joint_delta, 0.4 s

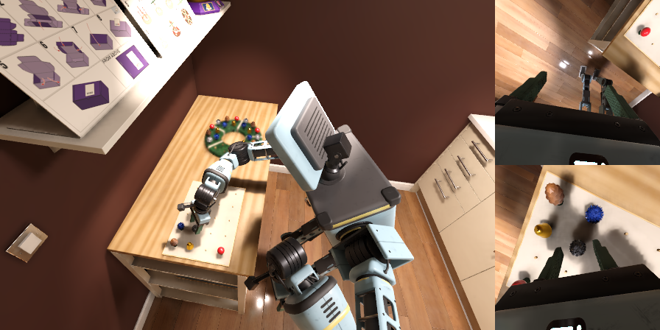R joints 99 22 -73 86 -122 84 -139, 617 -77 880, 33 10 -94, 32 -95 1, 56. L joints 143 63 -83 125 117 -106 67, 364 278 1104, 1 0 -100, 0 -100 0, 110. Torso joints 399. Base. Camera 499 458 1837, -14 -66 -73, -98 18 3

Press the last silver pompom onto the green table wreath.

R484499490492487480500461 B500500500
